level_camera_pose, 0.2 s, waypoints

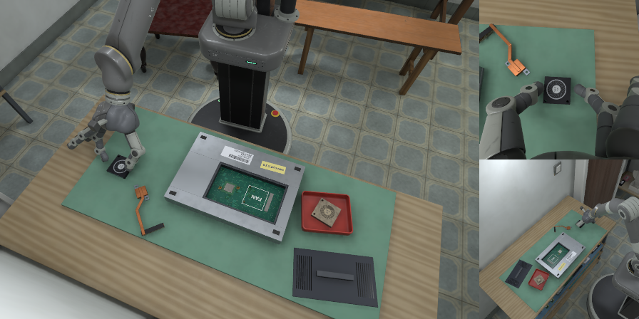R -340 743 437, -20 85 -49, -93 0 38, 57, tips 0 -41 176, 30 125 157, 0 39 178, -30 125 157. Camera 793, 1 86 51, 100 -1 0
R415686359480585451407500538057t500500500i500500500m500500500r500500500

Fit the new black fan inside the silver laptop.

R415686359480585451407500538058
